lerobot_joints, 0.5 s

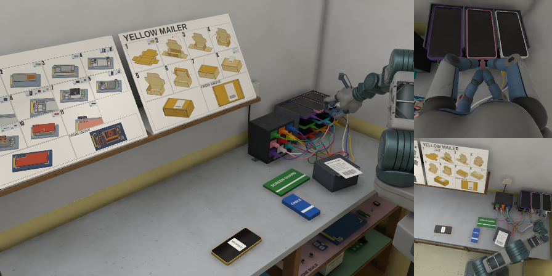R joints 88 59 39 90 -32 12 99, -312 -621 149, -15 -72 -68, -71 55 -43, 16, tips 0 -26 157, 26 0 157, 0 9 156, -9 0 156. Torso joints 578. Base. Camera 1098 218 854, -57 -67 -47, -75 66 -1
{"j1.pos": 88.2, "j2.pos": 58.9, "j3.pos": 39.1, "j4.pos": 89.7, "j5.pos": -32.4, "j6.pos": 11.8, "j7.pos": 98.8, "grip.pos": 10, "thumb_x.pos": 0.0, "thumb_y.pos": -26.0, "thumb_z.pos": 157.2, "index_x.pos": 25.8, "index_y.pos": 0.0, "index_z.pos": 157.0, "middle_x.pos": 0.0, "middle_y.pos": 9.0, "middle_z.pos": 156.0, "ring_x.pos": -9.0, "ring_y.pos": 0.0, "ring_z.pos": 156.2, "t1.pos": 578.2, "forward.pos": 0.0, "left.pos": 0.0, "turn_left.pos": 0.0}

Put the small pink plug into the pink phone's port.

{"j1.pos": 88.2, "j2.pos": 59.2, "j3.pos": 39.7, "j4.pos": 89.9, "j5.pos": -33.5, "j6.pos": 10.2, "j7.pos": 98.7, "grip.pos": 1, "thumb_x.pos": 0.0, "thumb_y.pos": -26.0, "thumb_z.pos": 157.2, "index_x.pos": 25.8, "index_y.pos": 0.0, "index_z.pos": 156.9, "middle_x.pos": 0.0, "middle_y.pos": -7.9, "middle_z.pos": 145.2, "ring_x.pos": 7.7, "ring_y.pos": 0.0, "ring_z.pos": 145.5, "t1.pos": 578.2, "forward.pos": 0.0, "left.pos": 0.0, "turn_left.pos": 0.0}
